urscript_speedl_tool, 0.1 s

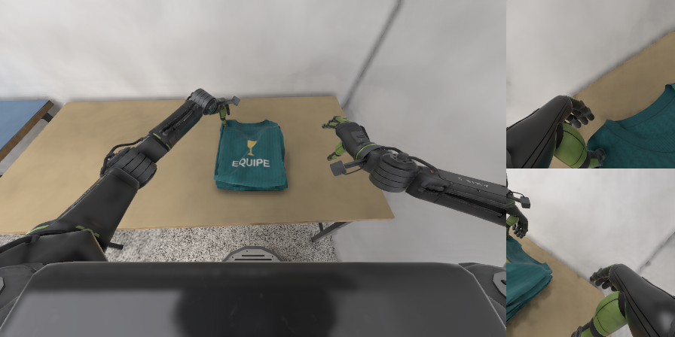R 244 413 365, -10 86 50, -9 -51 86, 90, tips 15 -5 125, 21 100 126, 3 99 125, -13 99 122, -27 97 106. L -122 525 605, 13 98 12, 0 12 -99, 51, tips 15 -14 124, 21 -80 125, 4 -80 125, -13 -81 122, -27 -83 110. Base. Head 0 57. Camera 627, 0 84 54, 100 0 0

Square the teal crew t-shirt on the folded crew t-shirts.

speedl(in_tool([0.000, 0.000, 0.000, 0.00, 0.00, 0.00]), a=5) # right
rq_move(18) # right
set_thumb([0.000, 0.000, 0.000]) # right
set_index([0.000, 0.000, 0.000]) # right
set_middle([0.000, 0.000, 0.000]) # right
set_ring([0.000, 0.000, 0.000]) # right
set_little([0.000, 0.000, 0.000]) # right
speedl(in_tool([0.003, -0.002, -0.026, 0.00, 0.00, 0.00]), a=5) # left
rq_move(110) # left
set_thumb([0.000, 0.000, 0.000]) # left
set_index([0.000, 0.000, 0.000]) # left
set_middle([0.000, 0.000, 0.000]) # left
set_ring([0.000, -0.012, 0.000]) # left
set_little([0.000, -0.010, 0.000]) # left
set_base([0.000, 0.000, 0.00])
set_head([0.00, 0.00])
